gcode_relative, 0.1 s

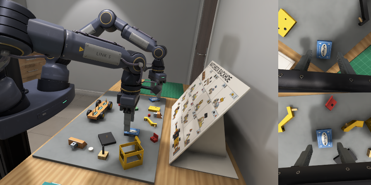R 561 -107 51, 0 0 -100, 4 -100 0, 60. L 616 241 53, 0 0 -100, -59 81 0, 61. Base. Camera 686 -622 369, -17 92 -35, 98 21 7

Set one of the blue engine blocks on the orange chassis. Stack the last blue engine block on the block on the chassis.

T1 G91 G1 X0.0 Y-0.6 Z-2.9
T2 G91 G1 X0.2 Y-0.5 Z-1.7
